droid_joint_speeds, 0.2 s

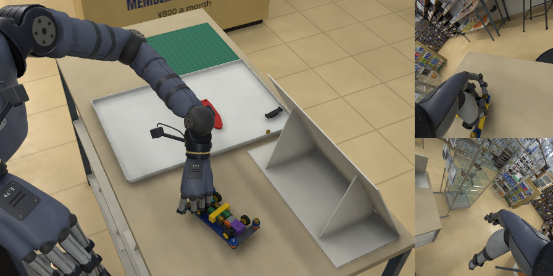R joints 112 52 -75 118 84 -97 65, 472 -189 468, 0 0 -100, 100 0 0, 96, tips 15 -12 123, 21 106 124, 4 106 125, -13 107 122, -28 104 102. L joints 15 56 -35 104 81 -57 -48, 433 247 33, 0 0 -100, -35 93 0, 0, tips 12 -37 107, 26 -56 108, 7 -44 74, -10 -41 66, -22 -40 59. Torso joints 735. Base. Camera 789 -417 1010, -30 65 -70, 91 42 0

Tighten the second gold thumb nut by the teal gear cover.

[0.00, 0.00, 0.00, 0.00, 0.00, 0.00, 0.00, 0.00, 0.000, 0.000, 0.000, 0.000, 0.000, 0.000, 0.000, 0.000, 0.000, 0.000, 0.000, 0.000, 0.000, 0.000, 0.000, 0.00, 0.00, 0.00, 0.00, 0.00, 0.00, 0.00, 0.98, -0.008, 0.015, -0.002, 0.009, -0.018, 0.001, 0.000, 0.000, 0.000, 0.000, 0.000, 0.000, 0.000, 0.000, 0.000, 0.000, 0.000, 0.000, 0.00]
